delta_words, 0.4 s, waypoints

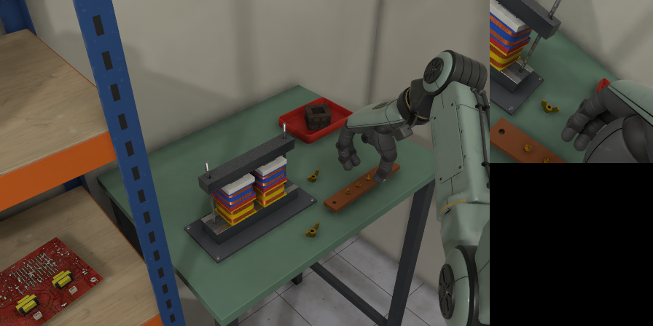R 199 583 724, 0 100 0, -64 0 77, 44, tips 19 24 148, 31 88 150, 8 88 150, -13 49 80. Base. Camera 1440, -3 61 79, 100 6 0

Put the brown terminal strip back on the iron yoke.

R left 1 down 28 tipaway 0 close 5t500504500i500496500m500496500r500500499 B500500500
